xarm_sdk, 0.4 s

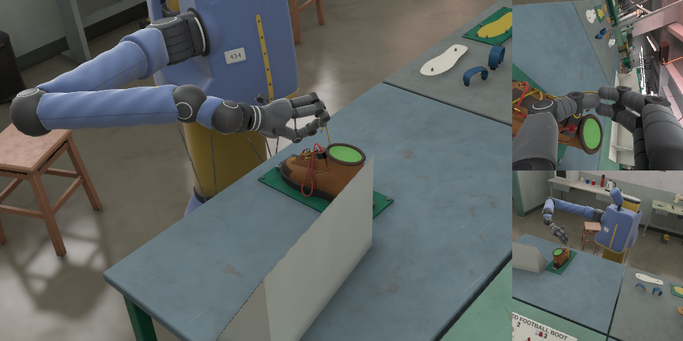R 734 -108 997, 8 93 -36, 37 31 88, 0, tips 0 -8 159, 15 10 159, -15 7 161. Base. Camera 1941 -881 1911, -73 35 -59, 49 87 -9
arm.set_servo_cartesian([733.9, -108.0, 997.5, 112.2, -18.8, 167.5])
arm.set_gripper_position(0)
arm.move_thumb(0.0, -8.1, 158.8)
arm.move_index(15.2, 9.8, 158.9)
arm.move_middle(-15.2, 7.1, 160.6)
base.move(0.0, 0.0, 0.0)

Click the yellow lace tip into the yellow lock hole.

arm.set_servo_cartesian([743.8, -104.2, 975.0, 110.6, -21.5, 166.6])
arm.move_thumb(0.0, -5.4, 157.4)
arm.move_index(15.2, 9.7, 159.0)
arm.move_middle(-15.2, 3.4, 159.0)
base.move(0.0, -0.1, 0.0)
